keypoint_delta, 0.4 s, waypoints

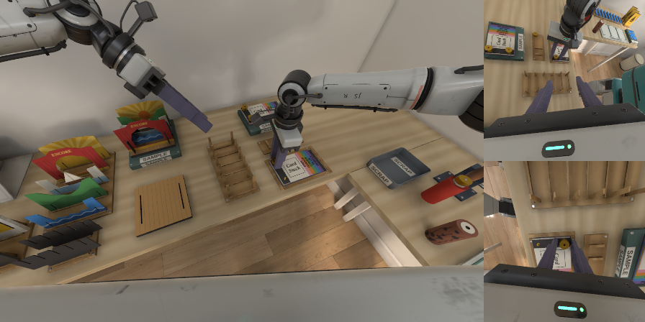R 115 472 349, 0 100 0, -16 0 99, 34. L -92 281 322, 66 74 -12, 32 -42 -85, 60. Base. Head -2 54. Camera 504, 0 81 59, 100 0 0

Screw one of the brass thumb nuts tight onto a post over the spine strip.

R500500500521500508479500492 B500500500
